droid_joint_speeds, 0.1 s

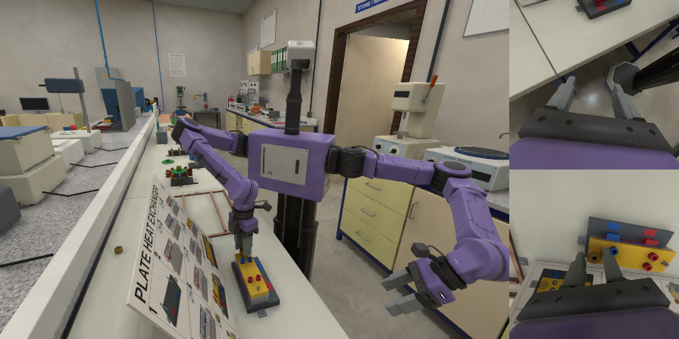R joints 112 16 62 105 86 77 -101, 423 -4 1014, 0 0 -100, 37 93 0, 33. L joints 88 97 80 100 106 88 -116, 412 415 1032, 11 -67 -74, -99 -15 -1, 67. Torso joints 843. Base. Camera 957 326 1505, -83 -45 -33, -49 87 2

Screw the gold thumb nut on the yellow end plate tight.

[0.02, -0.02, -0.02, -0.02, 0.04, 0.00, -2.09, 0.65, 0.00, 0.00, 0.00, 0.01, 0.00, 0.00, 0.00, 0.29, 0.000, 0.000, 0.000, 0.00]
